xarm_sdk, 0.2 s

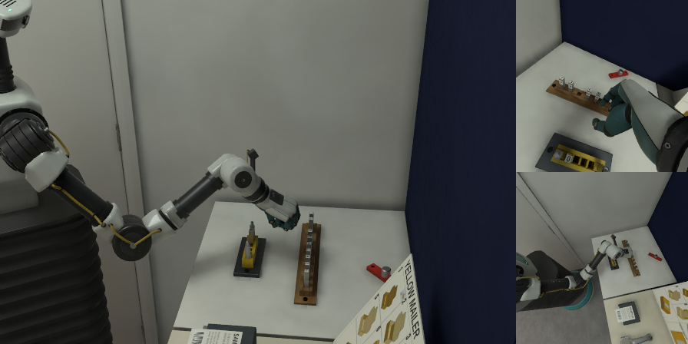R 602 -333 117, 16 25 -95, 82 -57 -1, 16, tips 15 25 124, 15 69 125, 7 43 73, -10 41 64, -22 40 58. Base. Camera -86 -1623 1081, 38 79 -48, 90 -44 -1
arm.set_servo_cartesian([602.0, -332.6, 117.3, -179.7, -17.3, 55.4])
arm.set_gripper_position(140)
arm.move_thumb(14.9, 25.3, 124.1)
arm.move_index(15.1, 69.1, 124.9)
arm.move_middle(6.6, 43.0, 73.1)
arm.move_ring(-9.9, 40.6, 64.1)
arm.move_little(-21.8, 39.7, 57.8)
base.move(0.0, 0.0, 0.0)

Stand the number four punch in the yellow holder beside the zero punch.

arm.set_servo_cartesian([636.6, -369.9, 116.6, -180.3, -22.3, 55.7])
arm.set_gripper_position(142)
arm.move_thumb(14.9, 25.4, 124.1)
arm.move_index(15.0, 68.7, 124.8)
arm.move_middle(6.5, 43.9, 74.7)
arm.move_ring(-9.9, 40.5, 64.8)
arm.move_little(-21.6, 39.7, 58.0)
